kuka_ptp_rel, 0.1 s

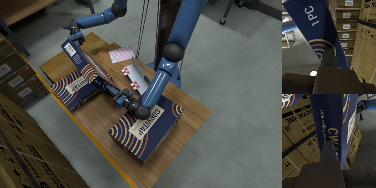R joints 48 2 78 86 -97 95, 462 -306 892, 64 77 -5, -73 62 27, 0. L joints 6 27 45 86 -96 61, 564 42 915, -2 -100 -3, 98 -3 19, 0. Torso joints 695. Base. Camera 850 471 1694, -40 -31 -86, -59 80 -1

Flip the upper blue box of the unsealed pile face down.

R: PTP_REL {A1 -0.84, A2 1.29, A3 -2.12, A4 0.94, A5 -1.03, A6 -4.24}
L: PTP_REL {A1 0.37, A2 0.35, A3 -0.08, A4 -1.03, A5 -2.09, A6 -3.57}
